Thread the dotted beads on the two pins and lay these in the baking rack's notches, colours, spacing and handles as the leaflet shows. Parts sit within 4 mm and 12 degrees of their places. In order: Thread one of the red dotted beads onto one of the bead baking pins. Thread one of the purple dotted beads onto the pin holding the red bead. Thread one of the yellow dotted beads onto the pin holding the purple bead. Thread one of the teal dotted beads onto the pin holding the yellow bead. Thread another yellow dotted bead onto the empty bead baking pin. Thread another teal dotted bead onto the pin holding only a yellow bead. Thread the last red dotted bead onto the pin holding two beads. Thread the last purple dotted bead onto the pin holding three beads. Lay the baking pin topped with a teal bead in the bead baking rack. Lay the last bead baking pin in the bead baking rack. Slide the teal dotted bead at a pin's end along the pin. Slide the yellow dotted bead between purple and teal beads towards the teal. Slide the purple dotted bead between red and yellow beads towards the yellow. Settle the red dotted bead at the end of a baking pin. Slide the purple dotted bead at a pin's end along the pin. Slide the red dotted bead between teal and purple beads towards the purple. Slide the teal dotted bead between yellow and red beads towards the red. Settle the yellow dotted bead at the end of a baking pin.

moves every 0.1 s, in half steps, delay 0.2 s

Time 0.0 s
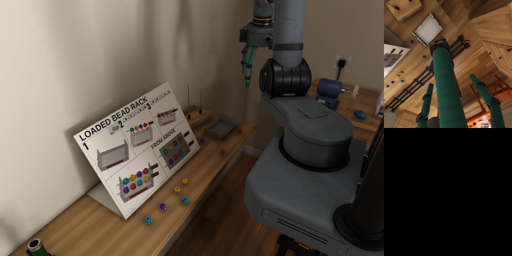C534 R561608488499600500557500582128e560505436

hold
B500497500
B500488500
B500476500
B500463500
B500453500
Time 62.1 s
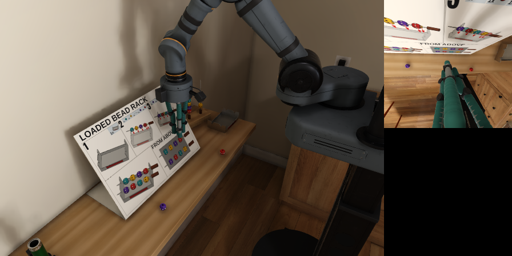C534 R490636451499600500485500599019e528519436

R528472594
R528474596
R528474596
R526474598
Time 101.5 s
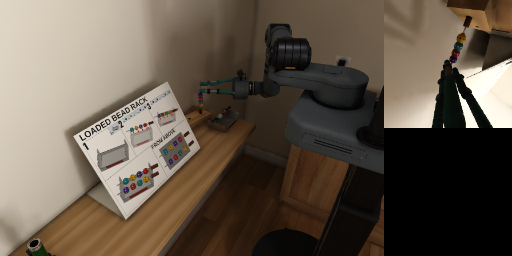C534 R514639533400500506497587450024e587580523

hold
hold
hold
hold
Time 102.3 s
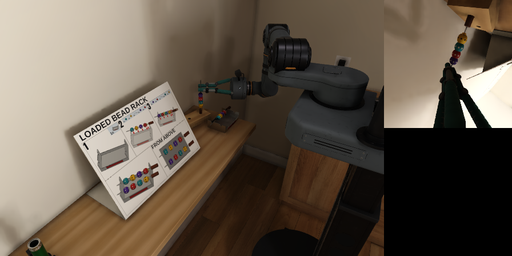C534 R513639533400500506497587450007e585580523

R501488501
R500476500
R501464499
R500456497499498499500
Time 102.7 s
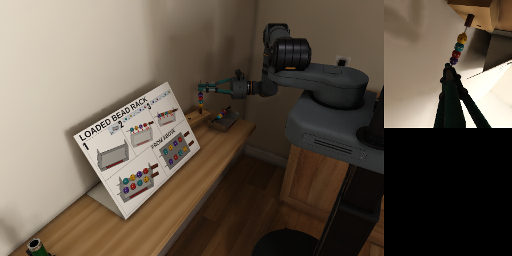C534 R513638533400500507497587450007e585579523

R499466496496488484500
R500482494495478469500
R503498494492468458500
R503506494492464452500
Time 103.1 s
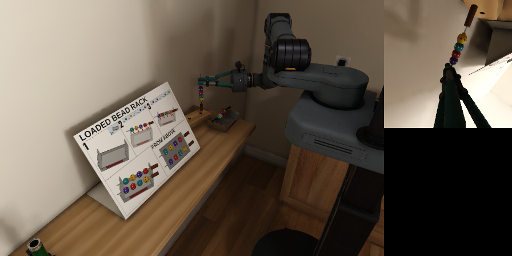C534 R513630532400505504503586449007e585567522

R504508496490464448500
R506508494493466448500
R509508494503470449500
R511512492513472451500
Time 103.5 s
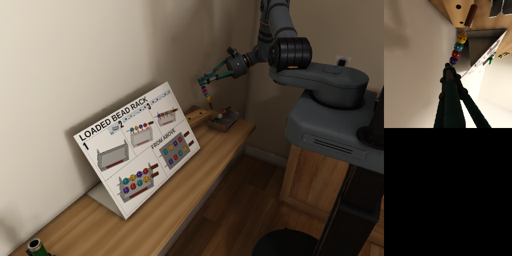C534 R513631531410538477544574450006e578549522

R521520479524472453500
R530528470536474456500
R528526472541474456500
R524522479540472455500
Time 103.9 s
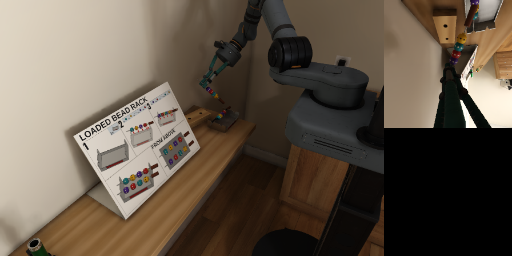C534 R516634529437570465578555469007e568537516

R527530476537466458500
R533542468534462463500
R543558455530460468500
R550570442527460470500
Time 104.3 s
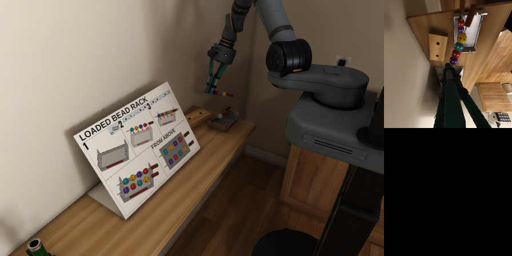C534 R522639524469593480595532501007e557527500

R546570444521468476500e466520457
R538560454517474480500e470524470
R530544465510482485500e477518486
R519528476504488490500e484514493
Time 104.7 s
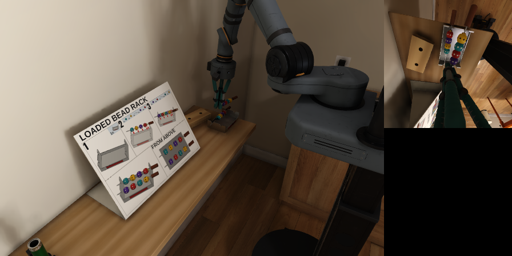C534 R531653514492600495594509532007e549528490

R510514485501494496500
R504504493
hold
hold
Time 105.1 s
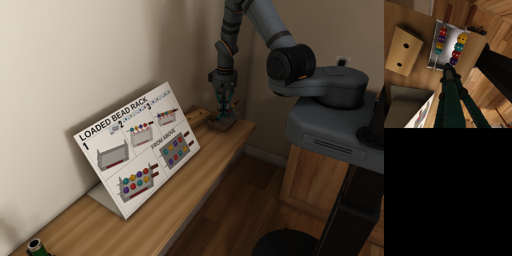C534 R535659509499600500591500541007e546530488

R501512501
R501522501
R500528500
R500530500
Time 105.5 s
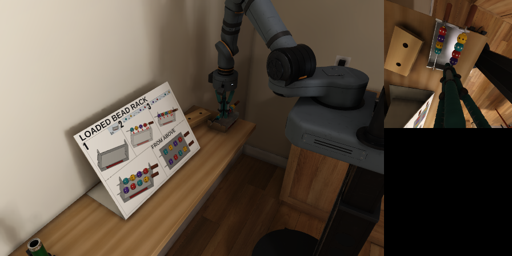C534 R536660509500600500591500541007e546531488

R500528500
R501522501
R500518500
R500516500
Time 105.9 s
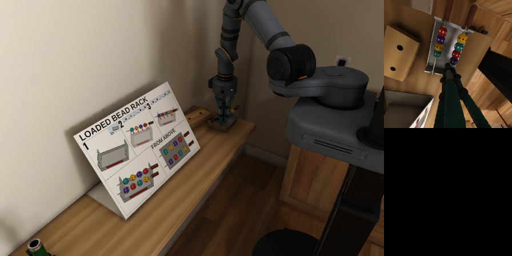C534 R536667509500600500591500541007e544536491

R500510500
R500502500500500500510
hold
R500500500
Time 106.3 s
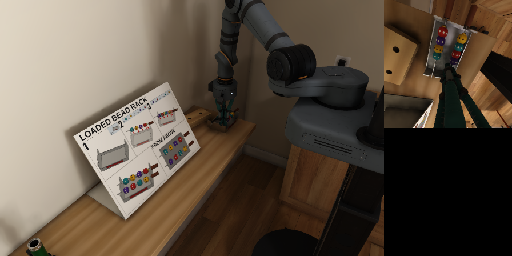C534 R536670509500600500591500541007e544539492

hold
hold
hold
hold
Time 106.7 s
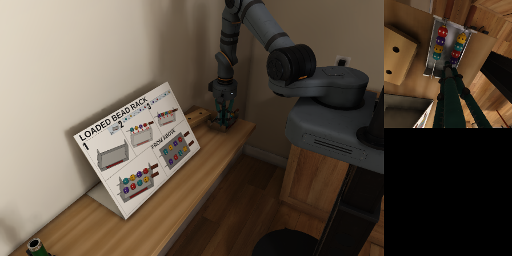C534 R536670509500600500591500541017e544539492

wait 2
R500490500
R501476499
R501460499
R501450501497498497500
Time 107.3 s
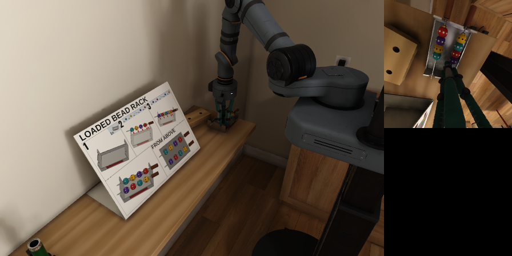C534 R536669509500600500591500541017e544538492

R504460501480488497500
R504478501463480497518
R503490503452474503500
R503492503449472511500
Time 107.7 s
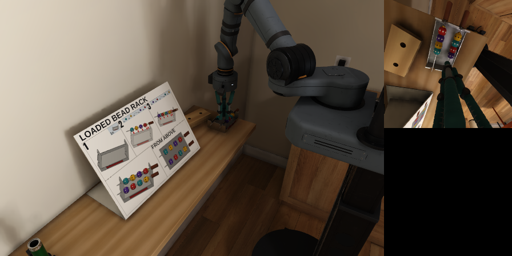C534 R536660509501600495590501544017e546532491

R500494497452474525500
R497496497457478539500
R496500501469482551500
R496500510481486555500
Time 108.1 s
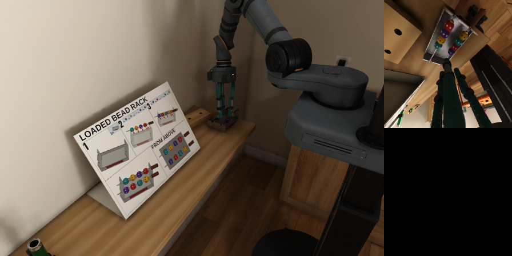C534 R537658509498592461578525557035e550539508

R497502517490490552500
R498502521495494547500
R500504520497498534500
R501502513498498521500
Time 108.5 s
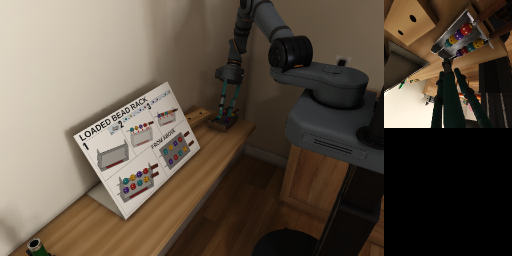C534 R536658511472579445555560559035e562548522

R500502506500500511500
hold
R500500500500500500500
hold
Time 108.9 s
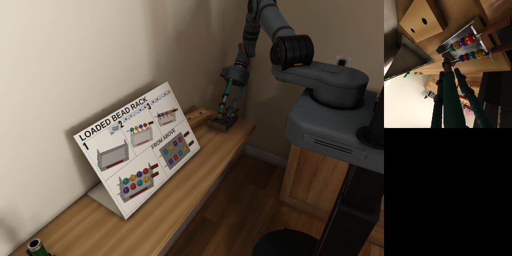C534 R536658514460572444542569558035e569553527

hold
R496504504
R491508511
R484516521
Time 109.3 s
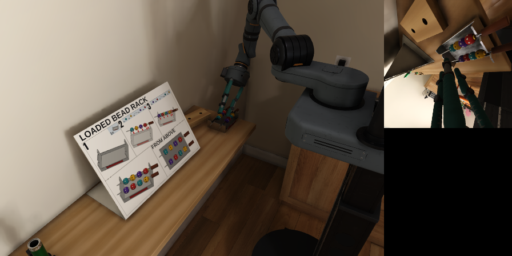C534 R536658514459572444542570558035e570553527

R479524527
R481528527
R487528518
R494524508
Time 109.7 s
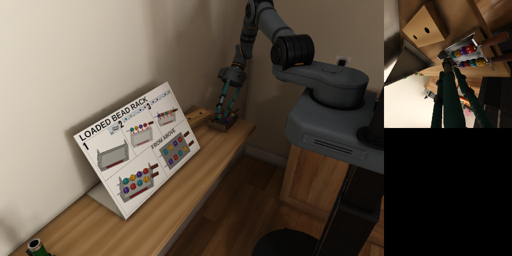C534 R533662518460572443542570558035e568558529

R499520501
R500512500
hold
hold
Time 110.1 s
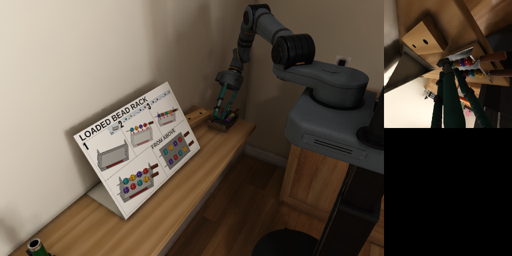C534 R531667520460572443542570558035e567564531

hold
hold
R500500500500500500487
hold
hold
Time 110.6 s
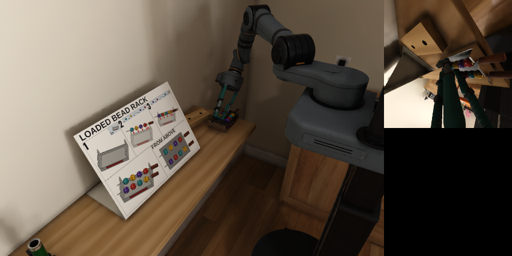C534 R531667520459572444542569558035e567564531

hold
R499500499
R494498491
R487498484
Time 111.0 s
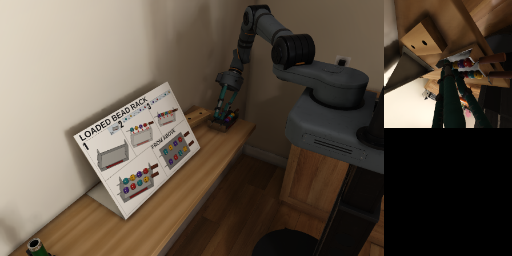C534 R531667520459572444542569558025e567564531

R482498476
R479500470
R482500473
R486500480
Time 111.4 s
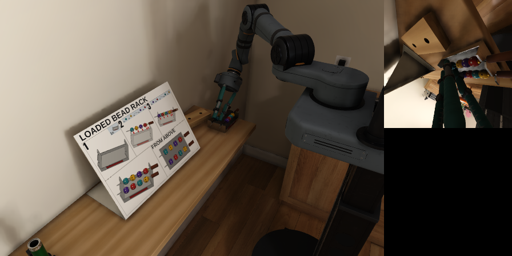C534 R529667517459572444542569558024e565562529

R493500490
R497500497500500500511
hold
hold
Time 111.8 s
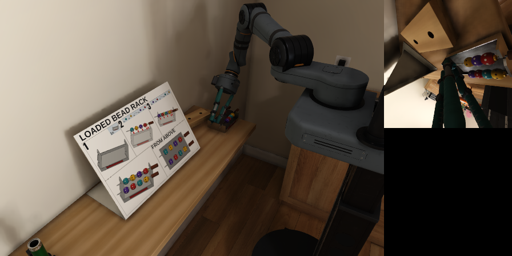C534 R526667513459572444542569558024e562561527

hold
R501500501
R506498506
R510494513
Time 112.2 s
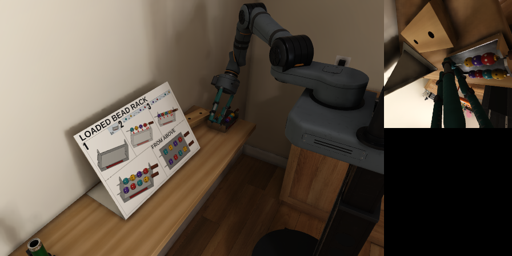C534 R526667513460572444542569558035e562561527

R517492526
R525494534
R529500538
R527506538
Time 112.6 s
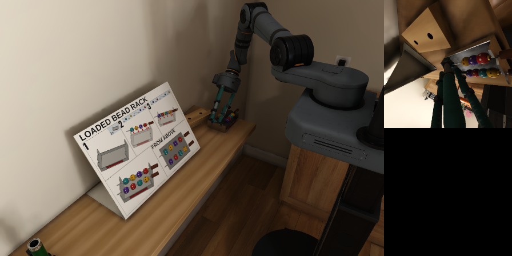C534 R528666515460572444542569559035e564561528

R518508527
R511508514
R504504507
hold
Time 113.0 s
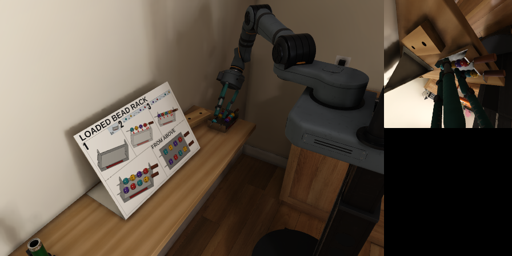C534 R533667523460572443542570558035e569564532

hold
R500500500500500500487
hold
hold
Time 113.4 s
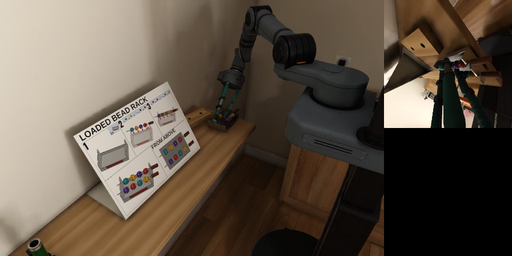C534 R534667524460572444542569558035e569565532

hold
hold
R497500494
R493500490
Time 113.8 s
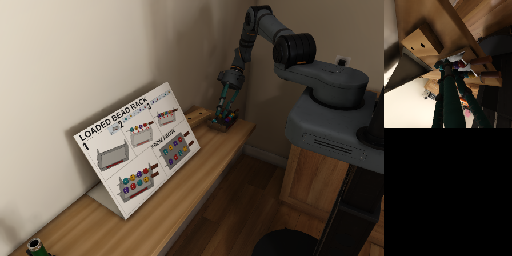C534 R534667524460572443542570558025e569565532

R489498483
R485498479
R486500480
R490500487
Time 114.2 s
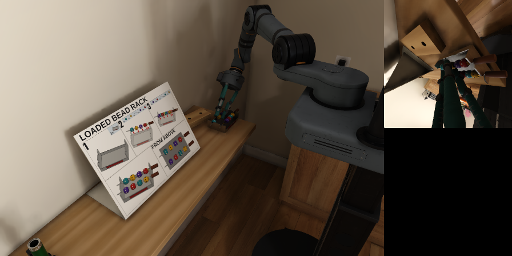C534 R532667521459572443542570558024e568564532

R494500494
R499500499500500500510
hold
R500500500
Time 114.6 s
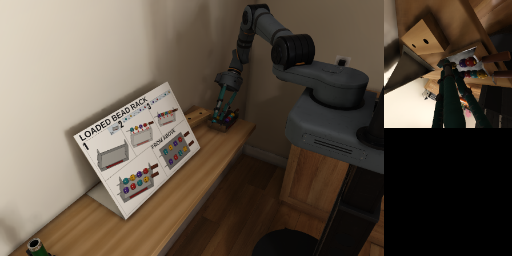C534 R530667519460572444542569558024e566563530

hold
hold
hold
R506496509
R511494517
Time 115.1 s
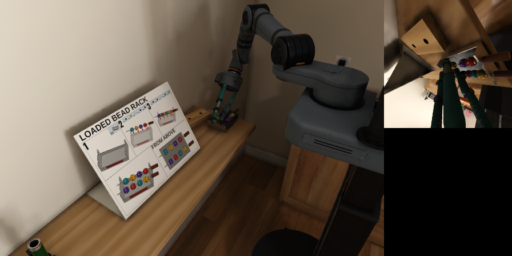C534 R530667519460572444542569558035e566563530

R521496530
R528500537
R525504534
R517508523
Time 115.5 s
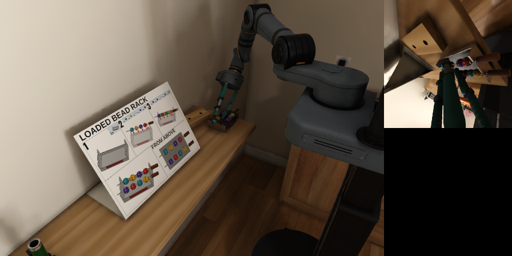C534 R532666522460572443542569559035e568563532

hold
hold
hold
R501500501500500500487
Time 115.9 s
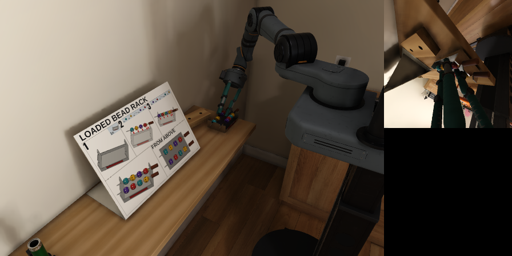C534 R536667527460572443542570558035e572566534

hold
R500500500
hold
hold
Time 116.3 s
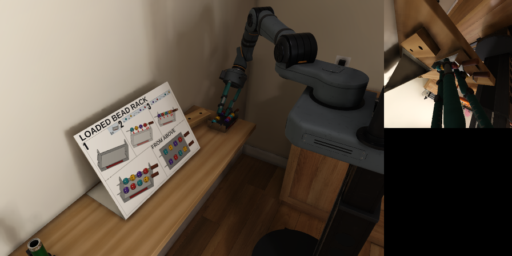C534 R536667528460572443542570558031e572566534

hold
R499500499
R494498491
R492498489
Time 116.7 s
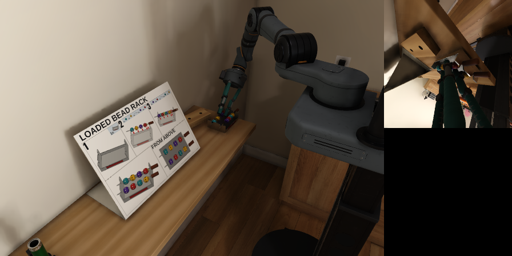C534 R536667527460572443542570558024e572566534

R490500487
R493500490
hold
R500500500500500500510
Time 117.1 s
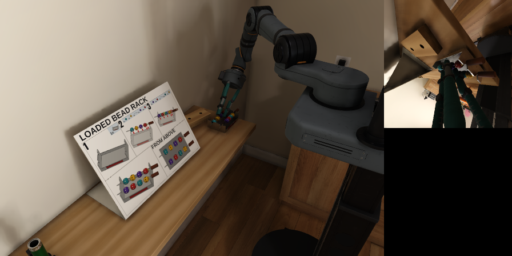C534 R535667525460572443542570558024e570565533

hold
hold
hold
hold
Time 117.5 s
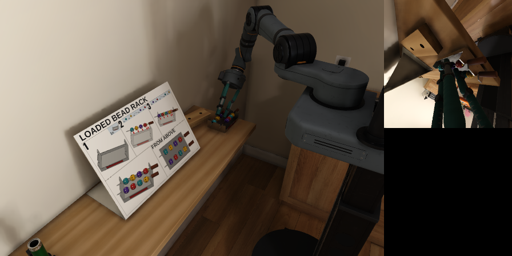C534 R534667525460572443542570558034e570565533

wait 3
R503498506
R507496510
R513496518
R518500524
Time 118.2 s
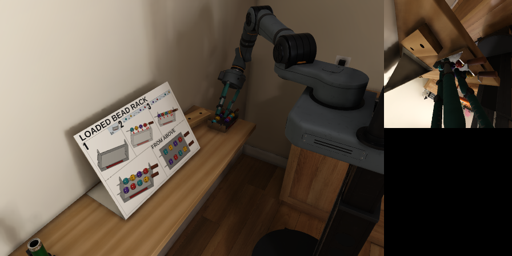C534 R535667525460572443542570559034e570565533

R515504521
R511506514
hold
R501502501
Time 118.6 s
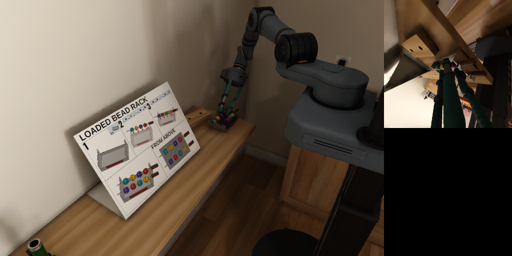C534 R538667530460572443542570558035e573567535

hold
R501500501500500500488
hold
hold
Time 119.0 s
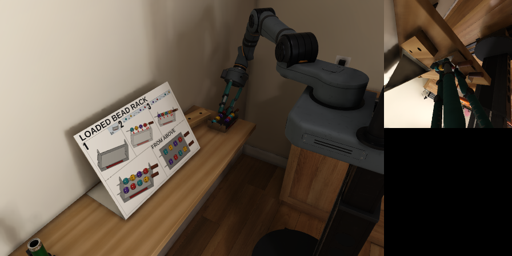C534 R538668530460572443542570558034e574568536

hold
hold
R501498504
hold
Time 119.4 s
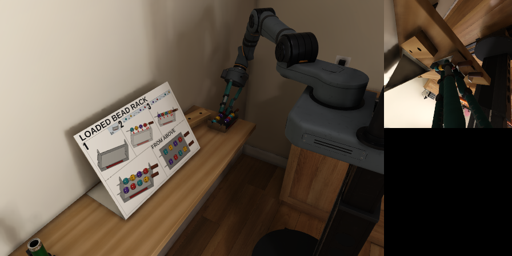C534 R538667530460572443542570558025e574568536

hold
R500500500500500500510
hold
hold
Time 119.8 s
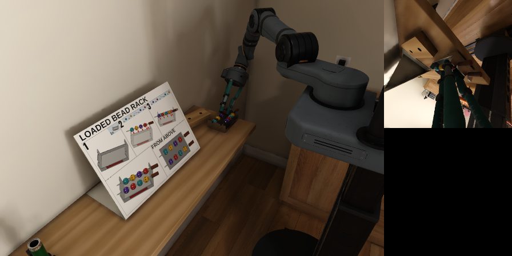C534 R539667531460572443542570558025e574568536

hold
hold
hold
hold
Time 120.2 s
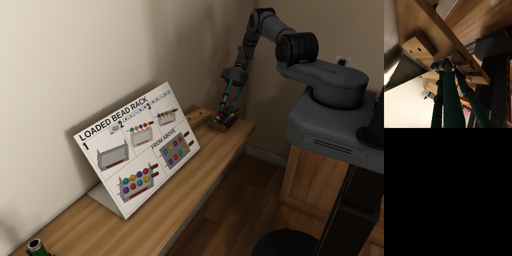C534 R539667531460572443542570558035e574568536

hold
R500490500
R500478497
R504464487
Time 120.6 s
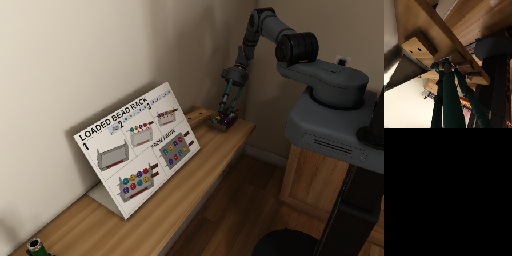C534 R539667531460572443542570558035e574568536

R509460472
R514468441e499448467
R519482417
R517494412
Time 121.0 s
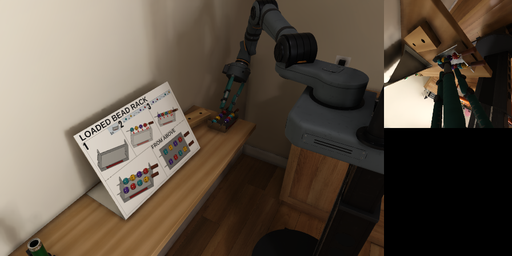C534 R540660527459572444542569559035e574560534

R516498428
R513500451
R509502469
hold
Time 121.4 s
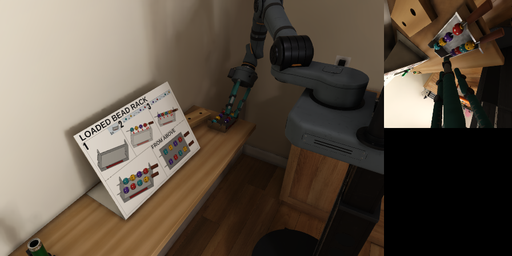C534 R544658510459572444542569559035e575551527

R501500496
R500500500
hold
hold
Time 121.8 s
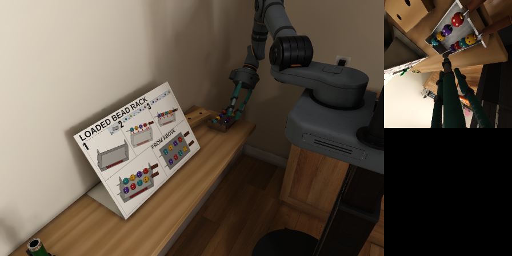C534 R545659507460572444542569559035e575550525

R497504506
R493508513
R484514524
R479522530
